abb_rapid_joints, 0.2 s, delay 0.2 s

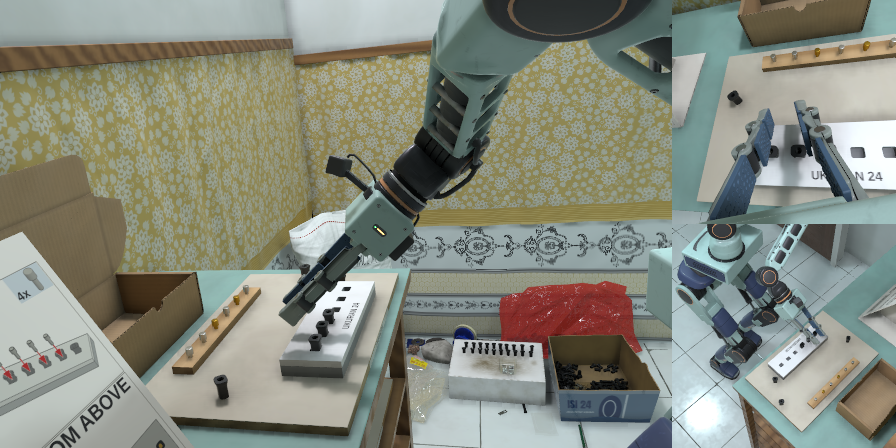R joints 144 -62 103 137 130 72 66, 523 -159 89, 74 -4 -67, -5 -100 0, 30. Torso joints 283. Base. Camera 456 513 396, 1 -96 -29, -99 2 -11
MoveAbsJ [144.0,-61.6,103.5,137.3,129.7,72.4,66.5], vmax, fine, tool0;
g_MoveTo 29.8;
Set_torso [282.6];
Set_base [0.0,0.0,0.0];

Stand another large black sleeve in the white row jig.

MoveAbsJ [132.2,-62.7,106.4,129.6,134.2,55.7,80.3], vmax, fine, tool0;
Set_base [0.1,-0.1,0.0];
